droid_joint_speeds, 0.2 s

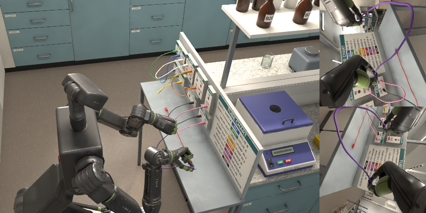R joints 39 17 -16 137 20 -106 -44, 476 -179 195, 68 -41 -60, 51 86 -1, 2, tips 15 34 124, 16 57 125, 7 45 62, -10 42 56, -22 41 51. L joints 47 4 -38 130 2 -112 -32, 470 64 194, 66 44 -61, -55 84 1, 1, tips 15 -36 124, 16 -59 126, 7 -45 62, -10 -42 56, -22 -41 51. Torso joints 370. Base. Camera 2 -1044 1373, 25 71 -66, 96 -27 7

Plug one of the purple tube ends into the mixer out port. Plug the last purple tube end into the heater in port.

[0.00, 0.00, 0.00, 0.01, 0.00, -0.01, 0.00, 1.00, 0.000, 0.000, 0.000, 0.000, 0.000, 0.000, 0.000, 0.000, 0.000, 0.000, 0.000, 0.000, 0.000, 0.000, 0.000, 0.00, -0.01, -0.01, 0.00, -0.01, -0.01, 0.00, 1.00, 0.000, 0.000, 0.000, 0.000, 0.000, 0.000, 0.000, 0.000, 0.000, 0.000, 0.000, 0.000, 0.000, 0.000, 0.000, 0.000, 0.000, 0.000, 0.00]
